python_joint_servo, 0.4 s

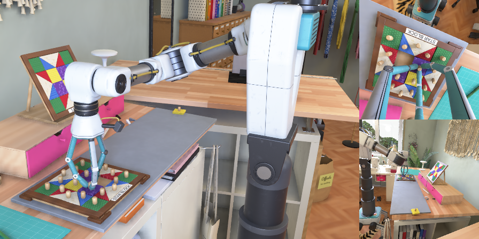R joints 66 13 -87 108 66 -96 12, 461 83 41, -1 0 -100, 15 99 0, 9, tips 0 -10 199, 10 6 199, -9 6 199. Torso joints 500. Base. Camera -98 801 572, 37 -86 -36, -91 -41 4
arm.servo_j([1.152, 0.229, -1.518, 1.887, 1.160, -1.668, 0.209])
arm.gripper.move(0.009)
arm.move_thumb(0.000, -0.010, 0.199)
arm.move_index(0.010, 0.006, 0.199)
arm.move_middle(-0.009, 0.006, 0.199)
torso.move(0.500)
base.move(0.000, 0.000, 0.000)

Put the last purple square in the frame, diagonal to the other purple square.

arm.servo_j([1.147, 0.227, -1.524, 1.883, 1.152, -1.662, 0.208])
arm.gripper.move(0.011)
arm.move_thumb(0.000, -0.012, 0.199)
arm.move_index(0.011, 0.007, 0.199)
arm.move_middle(-0.011, 0.006, 0.199)
